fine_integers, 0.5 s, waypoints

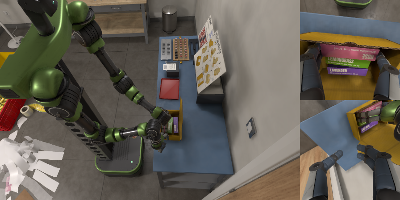R 496 -213 1020, 31 31 -90, 25 88 40, 33, tips 0 -26 145, 12 24 146, -12 24 146. L 492 -2 853, 0 0 -100, 1 100 0, 126, tips 0 74 145, 12 -73 146, -12 -74 146. Base. Camera 525 -635 2155, -10 54 -83, 99 5 -9
49619,-21251,102020,4586,27862,5353,3287,0,-2581,14533,1151,2449,14620,-1152,2384,14639,49223,-204,85264,-229,-31384,-41,12610,0,7391,14499,1151,-7332,14618,-1151,-7417,14627,0,0,0

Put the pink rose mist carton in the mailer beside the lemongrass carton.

49596,-21254,102022,4585,27869,5340,3309,0,-2587,14528,1151,2398,14638,-1152,2336,14620,49159,-184,83512,-232,-31408,-14,11582,0,6281,14880,1151,-6404,14930,-1152,-6734,14855,14,15,2
